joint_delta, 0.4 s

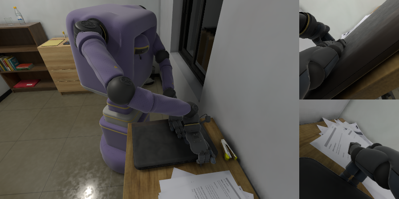R joints 75 38 -101 74 -152 81 -57, 607 -390 17, 16 -18 -97, 43 -87 24, 0, tips 44 84 67, 26 41 106, 7 41 106. L joints 50 -17 -85 44 -3 -14 53, 471 -252 -25, 24 -37 -90, -52 74 -44, 24, tips 46 -90 63, 26 -130 85, 7 -130 85. Torso joints 310. Camera 551 -751 569, -31 73 -61, 93 38 -3

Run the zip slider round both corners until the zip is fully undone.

R503492502493502490491500t500500500i500495498m500495498 L506487474464527499494485t499501501i500507508m500508508
